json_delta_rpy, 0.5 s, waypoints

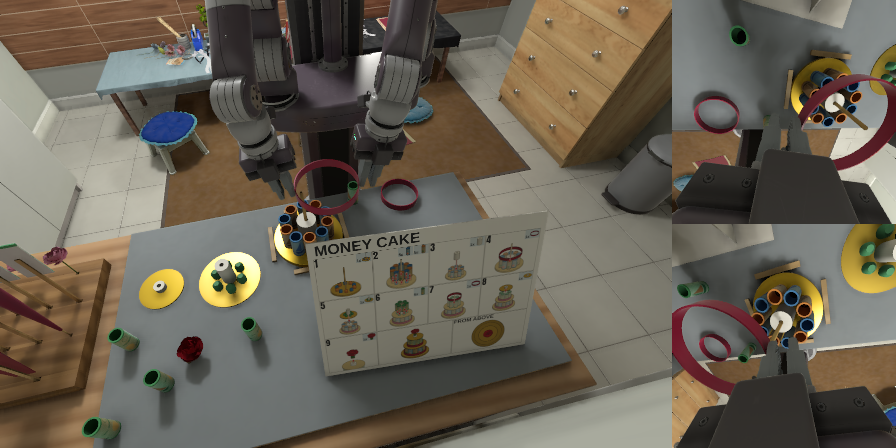R 403 -208 216, 1 19 -98, -7 -98 -19, 13. L 414 -31 217, -1 -18 -98, -8 -98 18, 13. Base. Camera 885 -193 725, -58 11 -81, 22 97 -3

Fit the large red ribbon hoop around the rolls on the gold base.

{"right": {"position": {"x": -12.6, "y": -58.3, "z": -95.1}, "rotation": {"roll": -0.4, "pitch": 0.0, "yaw": 0.0}, "grip": 0.14}, "left": {"position": {"x": -11.5, "y": -56.6, "z": -94.4}, "rotation": {"roll": -0.6, "pitch": 0.2, "yaw": 0.0}}, "base": {"forward": 0.2, "left": 0.1, "turn_left": 0.0}}
